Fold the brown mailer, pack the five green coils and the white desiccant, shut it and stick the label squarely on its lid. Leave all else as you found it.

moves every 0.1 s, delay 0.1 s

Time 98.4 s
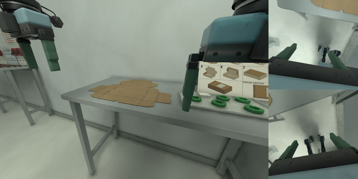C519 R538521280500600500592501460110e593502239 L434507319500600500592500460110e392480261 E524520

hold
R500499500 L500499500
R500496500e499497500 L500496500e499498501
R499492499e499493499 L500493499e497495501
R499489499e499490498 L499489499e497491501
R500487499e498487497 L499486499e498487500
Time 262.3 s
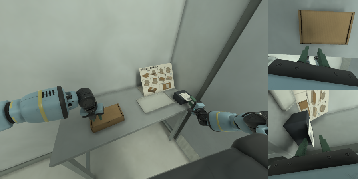C537 R624635397499500600500400500040e622574294 L443622335495599515597501525031e392549275 E485537

hold
hold
hold
hold
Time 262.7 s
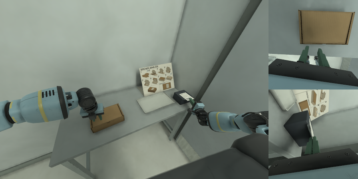C537 R624635397499500600500400500000e622574294 L443622335495599515597501525031e392549275 E485537

R500499500
R500493500
R500486499
R500477495
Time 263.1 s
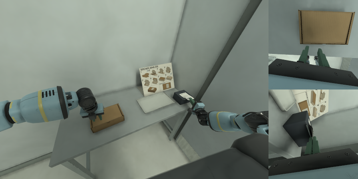C537 R624633397499500600500400500000e622573294 L443622335495599515597501525031e392549275 E485537

R500472493
R500481495
R500494498
hold
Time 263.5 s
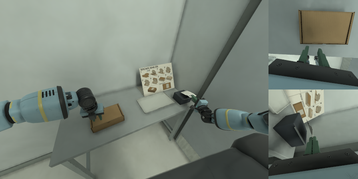C536 R624624395500500600500400500000e629566289 L443622335496599515597501525031e392549275 E485537

hold
R479497493
R458494485e504493497
R448494483e501494501
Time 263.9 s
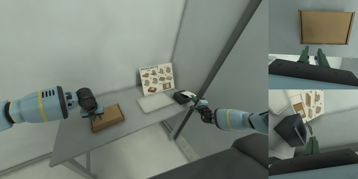C537 R621624393499500600500400500000e629565288 L443622335495599515597501525031e392549275 E485537

R448498485 L498501503
R447501487 L491502519500496500500
R447500488 L482502536500493500500
R448501488e487507514 L478504544500491500500
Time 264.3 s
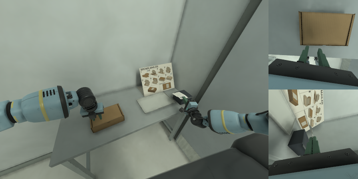C536 R598622387500500600500400500000e629565290 L441622339495599515596501527031e393550276 E485537

R448502488e483508517 L477505544501491500500
R450501489501499500500 L478504542501492500500
R453501489 L480502540501492500500
R452502489 L487503527501494500500
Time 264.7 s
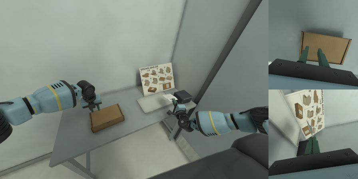C537 R576623381499500600500400500000e622568296 L431624357494599514592500539031e402554281 E485537

R449502489500499500500e475512517 L494501512
R447502488500498500500e472512518
R447501488e470514517
R448502488500499500500e468516516
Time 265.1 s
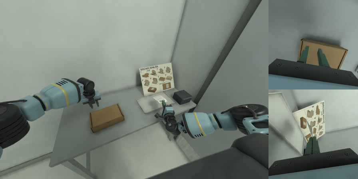C537 R554624377498500600500400500000e612574303 L428624364493599514590500544031e408556284 E485537

R447501488e466515514 L500499500500500500500
R447501488500498500500e464515512 L500499500
R447501488e462515511
R447502488e460515509
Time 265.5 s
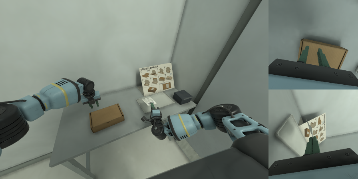C537 R532624371496500600500400500000e597581309 L428624364493599514590500544031e408556284 E485537

R447502488500499501500e458515507
R447500488501498501500e458513505
R448502487e457513502
R448501488500499500500e455511500
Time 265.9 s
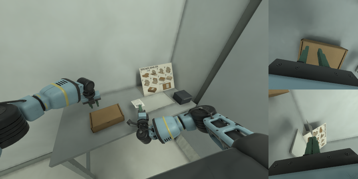C537 R509625366494500600500400500000e579587312 L428624364493599514590500544031e408556284 E485537

R447500489500499500500e454510497
R447501488500498500500e454510494
R447502488e454508491
R448503488e453507488
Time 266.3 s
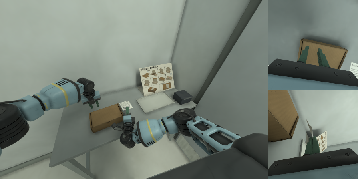C537 R486625361492500600500400500000e559592311 L428624364493599514590500544031e408556284 E485537

R447504487500499500500e452507485
R449507485e452508480
R451510484e452507474
R466508488
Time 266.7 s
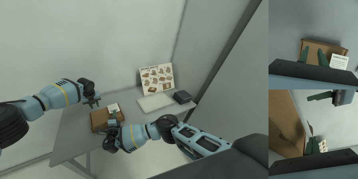C537 R464627355491499600500400499000e538595304 L428624364493599514590500544031e408556284 E485537

R485504494499499500500
hold
hold
hold
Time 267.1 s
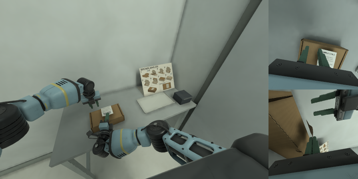C537 R454629352491500600500400500000e529596298 L428624364493599514590500544031e408556284 E485537

hold
hold
hold
L499500500
R499500500
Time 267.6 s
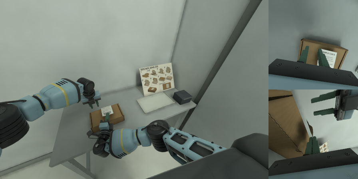C537 R454629352491500600500400500000e529596299 L428624364493599514590500544031e408556284 E485537

hold
hold
L518502507
R501501501 L536505513
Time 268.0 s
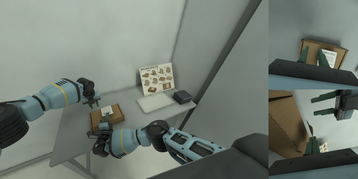C537 R454629352491500600500400500000e529596299 L428624364493599514590500544031e408556284 E485537

R506505503500499500500 L546506516e549505515
R511509504500498500500 L541507515e550505512
R508510503500498500500 L526513507
R502509501 L510522499
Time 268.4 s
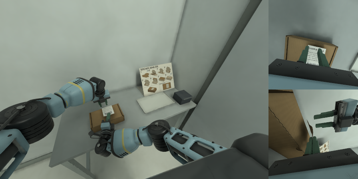C537 R456631353489500599500400500000e531597299 L444627370493599514590500544031e426558290 E485537

L501523497
R498501499 L500521497
L501515499
L501510500
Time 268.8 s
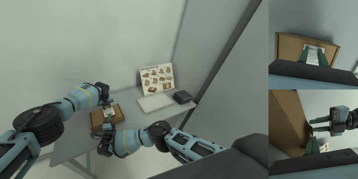C537 R457634353488500599500400500000e532598299 L447636369493599514590500544031e431563289 E485537

L500505500
hold
hold
R500498499
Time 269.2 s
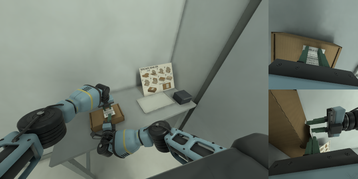C536 R457634353488500599500400500000e532598299 L447638369493599514590500544031e432565289 E485537

R500496500501500500512 L499503500
R500494500
R502494496
R509497481500500500500 L499505500
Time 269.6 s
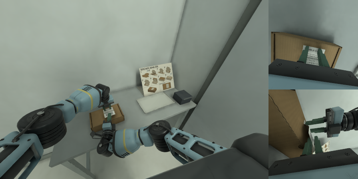C536 R457633353488500599500400500013e532597299 L447638369493599514590500544031e432565290 E485537

R518498464 L499506500
R524495460e522505506
R526489467500500500515e522500509 L499505500
R535486484e530496514 L499498500
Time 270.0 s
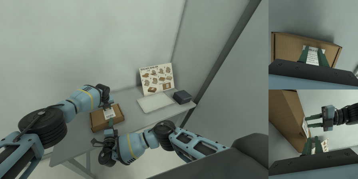C536 R464631341488500599500400500012e539599301 L447638370493599514590500544031e432565290 E485537

R543486500501501500533e542497514 L500491499
R543488508e547502507 L505490490
R538490507e545506499 L511493478
R531492505e539506496 L511501474
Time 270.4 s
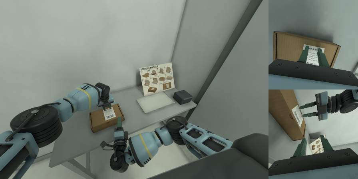C537 R480625337488500599500400500050e555599305 L448635367493599514590500544031e427563289 E485537

R518495503e524504497 L507509485
R506498502500500500500 L503517495
L500513499
L499504500
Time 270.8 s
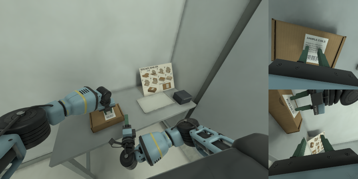C536 R489623339488500599500400500050e566601305 L451638361493599514590500544031e420563288 E485537

L500497500
L501490497
L508488483e485487498
L513495472e481488496
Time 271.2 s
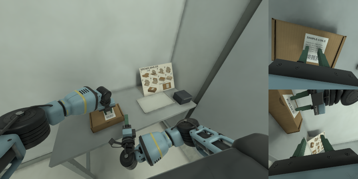C537 R489623339488500599500400500050e566601304 L451637360493599514590500544031e419562287 E485537

L510510479
L503518492
L501513499
L500501501
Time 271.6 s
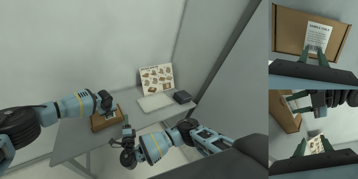C536 R489623339488500599500400500050e566601305 L455639352493599514590500544031e415561286 E485537

L499485499
L496467497500500500503
R500499500 L484461491
L473470484499500500508e468478487
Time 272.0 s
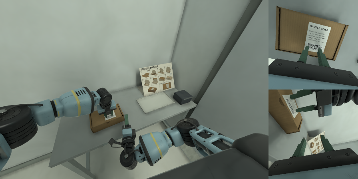C537 R489623339488500599500400500050e566600304 L454632351493599515590500544031e412557285 E485537

L464479482e464482483
L461483481500500500514e463486479
L461486480e463489477
L461485480500500500505e466489475
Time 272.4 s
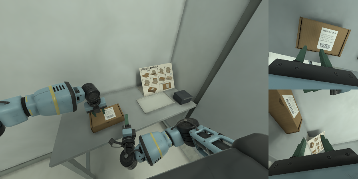C537 R489623339488500599500400500050e566601305 L441622344493599514590500544045e397550278 E485537

L461487480e468491474
L464485483
L479494489
L493497497
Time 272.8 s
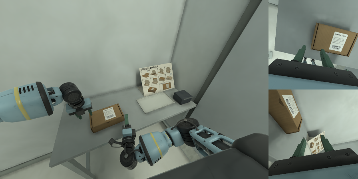C536 R489623339488500599500400500050e566601305 L424615336493599515590500544050e383545267 E485537

hold
hold
hold
hold
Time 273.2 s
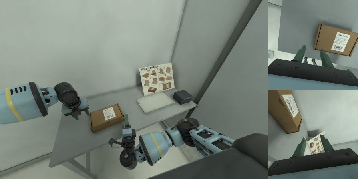C537 R489623339488500599500400500050e566601305 L422614335493599514590500544050e382545266 E485537

hold
hold
hold
hold
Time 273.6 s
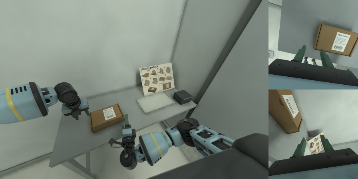C537 R489623339488500599500400500050e566601305 L422614335493599514590500544050e382545266 E485537

hold
hold
hold
hold
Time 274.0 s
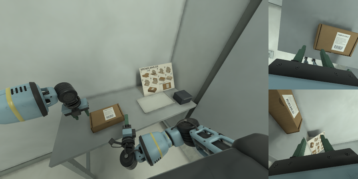C537 R489623339488500599500400500050e566601305 L422614335493599514590500544050e382545266 E485537

done
